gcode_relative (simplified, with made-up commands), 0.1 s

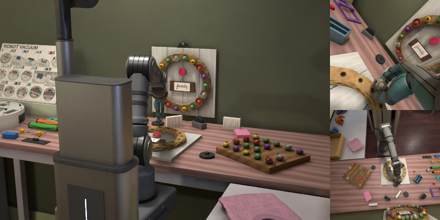R 545 145 858, 0 0 -100, 96 26 0, 25, tips 13 18 104, 20 56 105, 6 57 105. Base. Camera -1166 -683 1381, 88 41 -25, 42 -91 0

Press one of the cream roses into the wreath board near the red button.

G91 G1 X0.7 Y-0.3 Z-5.7 A0.0 B0.0 C0.0 S10.3
M100 (thumb) 0.0 1.5 -1.0
M100 (index) 0.0 -1.0 -0.5
